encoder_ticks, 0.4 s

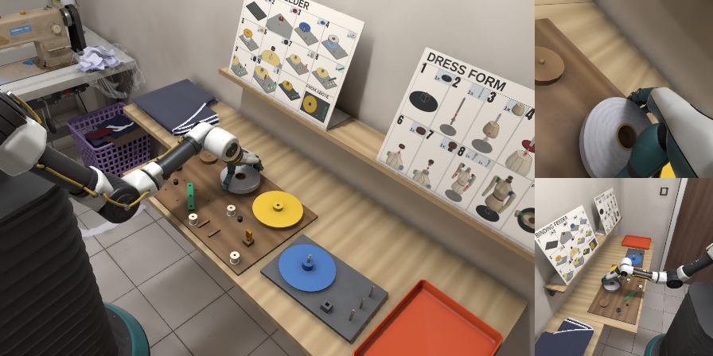R joints 26 8 74 9 -64 -4, 589 -286 34, 0 -1 -100, 100 3 0, 96, tips 15 -25 116, 21 113 120, 4 113 122, -12 109 120, -28 106 101. Torso joints 435. Base. Camera -214 -892 919, 64 40 -66, 58 -81 8
2348,2134,2893,2151,1324,1999,96,15,-25,116,21,113,120,4,113,122,-12,109,120,-28,106,101,435,0,0,2048

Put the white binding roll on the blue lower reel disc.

2349,2134,2896,2151,1318,2000,96,15,2,125,20,93,127,4,102,125,-12,105,121,-28,103,103,435,0,0,2048
